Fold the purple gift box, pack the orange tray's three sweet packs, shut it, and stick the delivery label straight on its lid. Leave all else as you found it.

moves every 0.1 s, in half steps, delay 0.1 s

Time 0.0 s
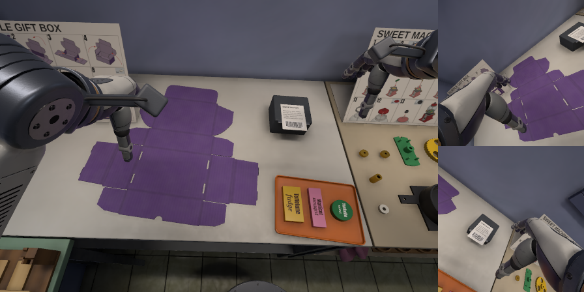C560 R575589337500600500503500600096t515488623i521606624m504606625r487607622l472604602e645542266 L458582307500600500497500400096t515512623i521394624m504394625r487393622l472396602e412582234

hold
Lm500502500
Li498500500m500519499r500511501l500502501
Li496500500m500544485r500542494l502524507
Li495500500m501555462r502564467l506554496
Lm502542456r503551448l507561468
Li498500500m502518469l504538454
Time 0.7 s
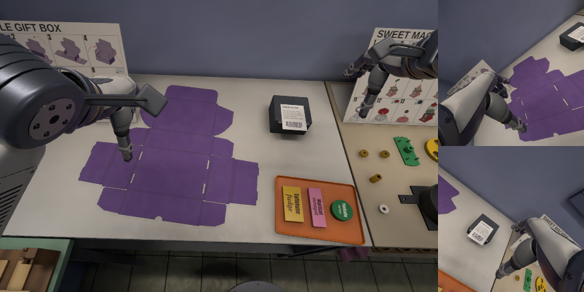C560 R575589337500600500503500600096t515488623i521606624m504606625r487607622l472604602e645542266 L458582307500600500497500400074t515512623i516395624m505452591r489457591l477450598e412582234

Lm501504487r501504479l502512463
Lm500501494l500500483
Lm500500495r500500495l501500494
Rm500498500
Ri498500500m500481499r500489501l500498501
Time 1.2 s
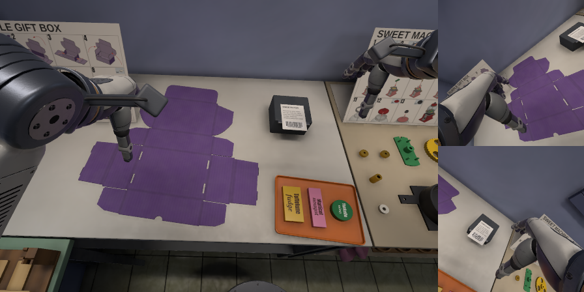C560 R575589337500600500503500600096t515488623i521606624m504606625r487607622l472604602e645542266 L458582307500600500497500400072t515512623i515394624m506456575r490461568l479462560e412582234

Ri496500500m500456485r500458494l502476507
Ri495500500m502445462r502437467l506446496
Rm502458456r503449447l507439468
Ri498500500m502482469r502476456l505461455
Rr501496479l501489465
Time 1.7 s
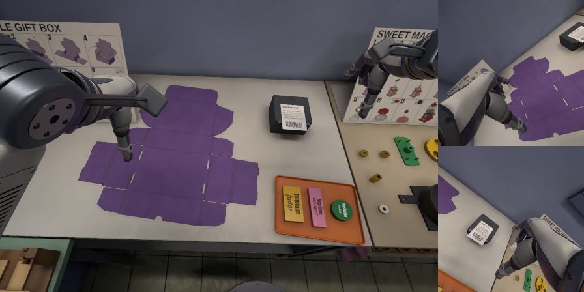C560 R575589337500600500503500600071t515488623i516604624m506544582r490540574l479538577e645542266 L458582307500600500497500400072t515512623i515394624m506456574r490460567l479461559e412582234

Rm500499494l500501483
Rm500500495r500500498
Rr500501496l501500497 B500500505
B500500518
Rr500500498 B500500536
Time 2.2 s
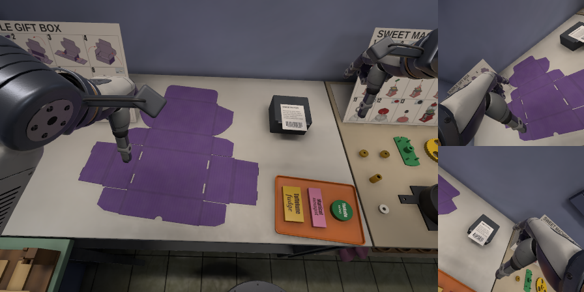C560 R574589337500600500502500600072t515488623i516605624m506544575r490540568l479539560e645542267 L457582306500600500498500400072t515512623i515394624m506456574r490460567l479461559e411582233

Rr500500499 B500500551
B500500560
B500500565
B500500563
B500500557
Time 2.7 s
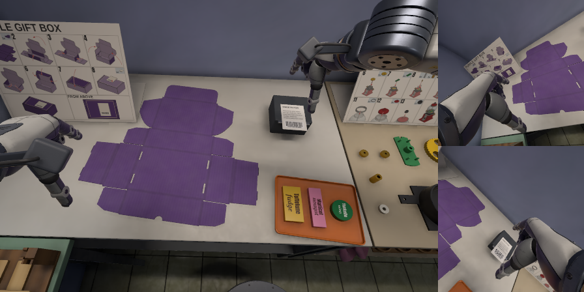C560 R541589339500600500481500598072t515488623i516605624m506544574r490540566l479539560e627542284 L433582285500600500519500402072t515512623i515394624m506456574r490460567l479461559e404582207

B500500544
B500500529
hold
hold
B500500500
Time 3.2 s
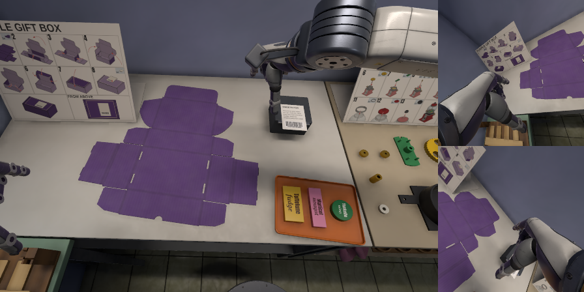C560 R523589338500600500470500595072t515488623i516605624m506544574r490540566l479539560e612542294 L422582272500600500530500405072t515512623i515394624m506456574r490460567l479461559e402582187

R500502500
R490504494498500502500
R479508487492500508500
R469514481487500513500e492504504
R459522474481500519500e490502504
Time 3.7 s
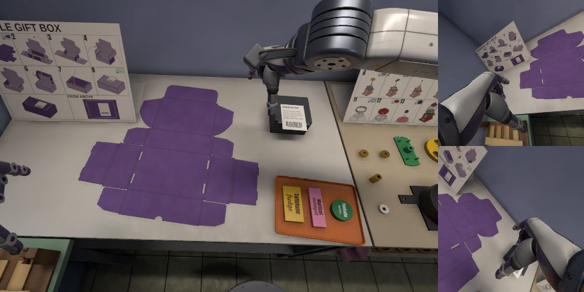C560 R519591335495600495470503595072t515488623i516605624m506544574r490540566l479539560e611543295 L422582272500600500530500405072t515512623i515394624m506456574r490460567l479461559e402582187

R445526464475502525500e484506505
R434526453469504531500e482510507
R424524445462508536500e480512507
R416522438456510540500e478516509
R409518434448514544500e474522511
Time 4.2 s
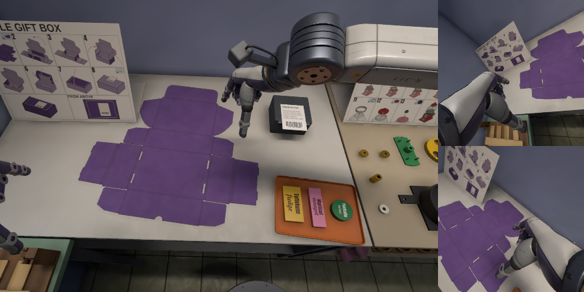C560 R503596324471592472471519594072t515488623i516605624m506544574r490540566l479539560e607544296 L422582271500600500530500405072t515512623i515394624m506456574r490460567l479461559e402582187

R403510430442518548500e470522511
R401500430434524549500e470520509
R401490434426530551500e468522509
R402480446420536549500e462530510
R404476460412542548500e462536510
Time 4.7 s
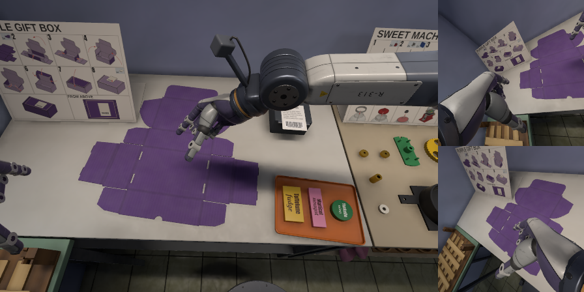C560 R477595306432546443473557578072t515488623i515605624m506544574r490540566l479539560e599549298 L422582271500600500530500405072t515512623i515394624m506456574r490460567l479461559e402582187

R411472478406548548500e460534508
R418474499400554546500e458534506
R429482519396558542500e458536504
R440498540392564540500
R453518560388570535500
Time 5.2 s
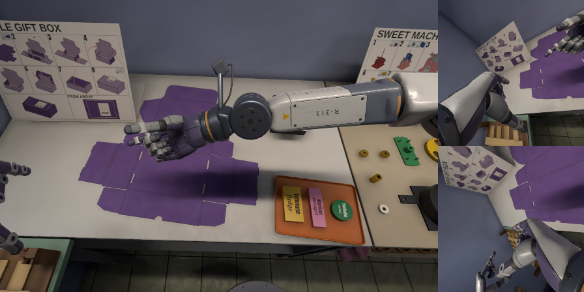C560 R455586305407473475467591525072t515488623i515605624m506544574r490540566l479539560e589557300 L422582271500600500530500405072t515512623i515394624m506456574r490460567l479461559e402582187

R471540575389574533500
R489562582391578531500
R509580582395582528500
R523588579399582526500
R535590568405580522500
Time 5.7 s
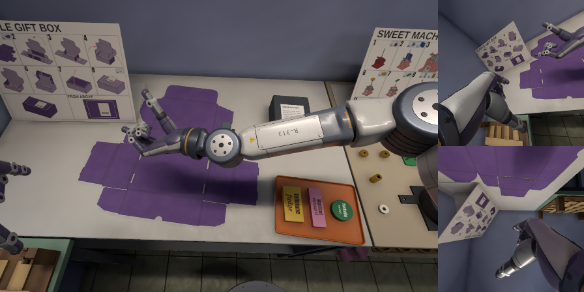C560 R453602330438473573435571471072t515488623i515605624m506544574r490540566l479539560e575570300 L422582272500600500530500405072t515512623i515394624m506456574r490460567l479461559e402582187

R542586556411578518500e470530493
R542574544417572517500e472520493
R541562532421566517500 Le500496498
R535548521425560517500
R530536511429554515500
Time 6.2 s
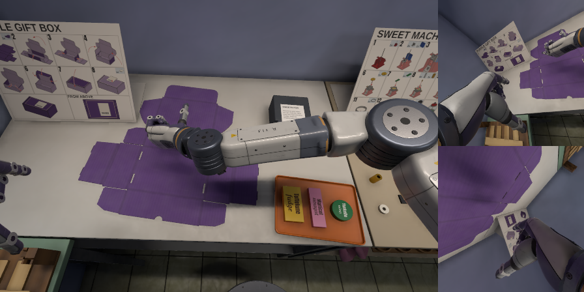C560 R465622342493533594410538480072t515488623i515605624m506544574r490540566l479539560e569576298 L422582272500600500530500405072t515512623i515394624m506456574r490460567l479461559e402582187

R522530501429548517500
R514516493433540517500
R509510486435536517500
R505504482437532517500
R499498478441528518500
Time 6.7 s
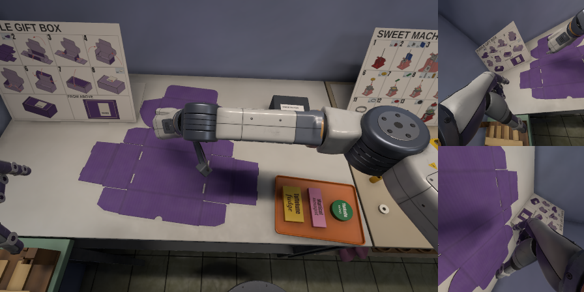C560 R470628338513580559402517498072t515488623i515605624m506544574r490540566l479539560e567580297 L422582272500600500530500405072t515512623i515394624m506456574r490460567l479461559e402582187

R497494476445524518500e500508498
R495492476451520516500e496502500
R495488478455516514500e498502500
R493488478459514512500e498506498
R493486482466510511500e496506498
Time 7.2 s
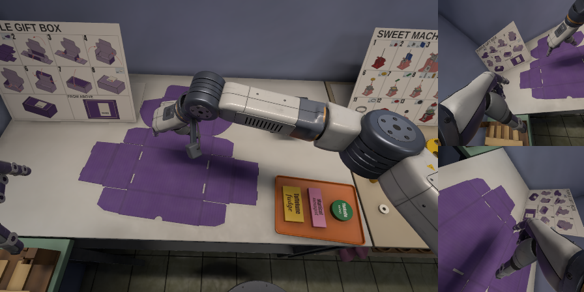C560 R468627331507598518401505510072t515488623i515605624m506544574r490540566l479539560e567581297 L422582272500600500530500405072t515512623i515394624m506456574r490460567l479461559e402582187

R495486484472508509500e500504498
R497490488478506507500e498502500
R496492492486504505500
R496494496492502504500
hold
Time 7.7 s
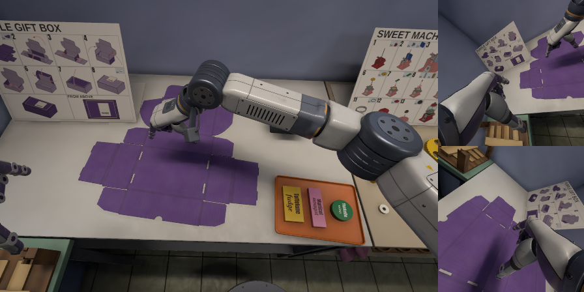C560 R467624327502600500401502514072t515488623i515605624m506544574r490540566l479539560e567582297 L422582272500600500530500405072t515512623i515394624m506456574r490460567l479461559e402582187

R500500498
hold
hold
hold
R500514500t500505501i500496501 L522536511504506500500t500490502i500510502
R500528500 L545572522508512500500t500488501i500511501
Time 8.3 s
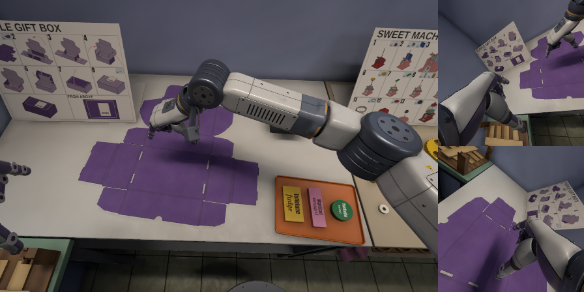C560 R467624327501600500401501514072t515488623i515605624m506544574r490540566l479539560e567582297 L423582272500600500530500405072t515512623i515395624m506456574r490460567l479461559e402583186

R500536500t500506501i500495501 L557592526508514500500t500487501i500513501
R500534502t500505501i500494501 L555592528508514500500t500491497i500511492
R500534502t500502500i500498500 L557594528508514500500t500490492i500513486
R500534500 L555594528510514500500t500487483i500512483
R500532500 L553592526510514502500i501509489
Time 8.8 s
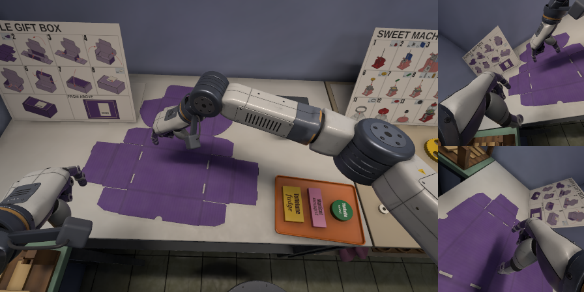C560 R467632327502600500401502514060t515496625i516597625m506544574r490540566l479539560e567586296 L435603278500600506519506402043t515494622i516416618m506456574r490460567l479461559e403589184

R500534498 L551594524508514500500t500496491i501503495
R500534500 L545598522508514500500t500496496i500502499
R500534500 L537604518510514500500t500499501i500502500
R500534500 L526608511510514502500t500496500i501506499m500500498r500499498l500499499
R500532500 L514606505510514502500t500498499i500501500m500501500r500499500l500499500
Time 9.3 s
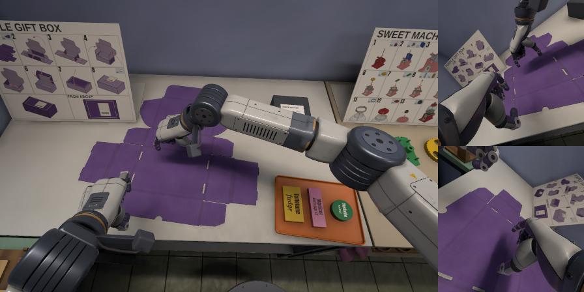C560 R467641327501600500401501514061t515495624i516599625m506544574r490540566l479539560e566592295 L448630285500599515506515401028t516483608i516425607m506456574r490460566l479461559e407602183

R500528500 L506590500508514500500i500498500m500500501
R500520500 L500566498508512500500m500500501l500500501
R500510500 L498534498506508500500
hold
L500502500
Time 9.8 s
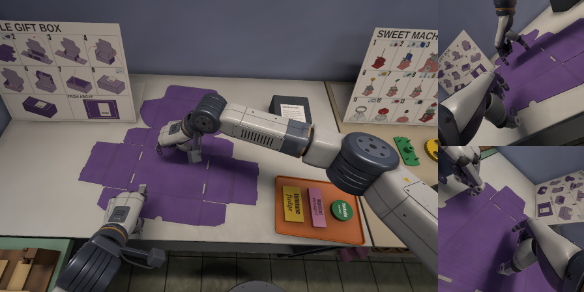C560 R467646327501600500401501514061t515495624i516599625m506544574r490540566l479539560e566594294 L449647285501598521496521402026t516481606i517425607m506456574r490459566l479461559e408605178

hold
hold
R502524498e500504500 L500518498
R502548496 L502532496
R502556496 L502530496
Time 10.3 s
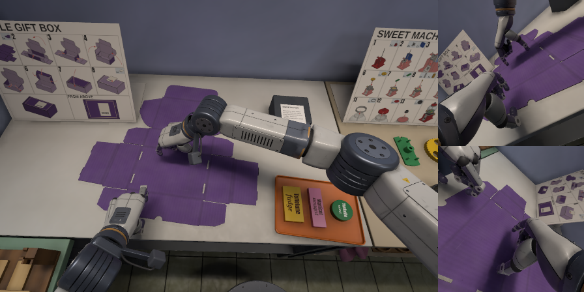C560 R467649327502600500401502514061t515495624i516599625m506544574r490540566l479539560e566594294 L449649285501598521496521402026t516481606i517425607m506456574r490459567l479461559e408605178

R500544498
R500528500
R502528500
Ri500500501
hold
